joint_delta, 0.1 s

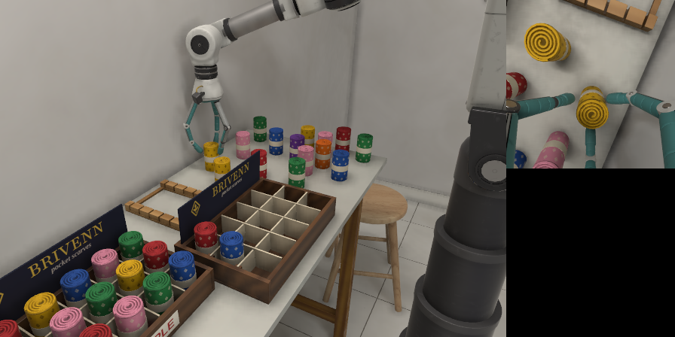R joints 78 23 -105 44 -84 68 -148, 679 -170 69, 0 0 -100, 98 -19 0, 51, tips 0 -32 199, 28 16 199, -28 16 199. Torso joints 485. Base. Camera 28 640 531, 48 -75 -46, -85 -53 -2

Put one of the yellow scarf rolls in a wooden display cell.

R500501500502500500501492t500505500i497498500m503498500 B500500500
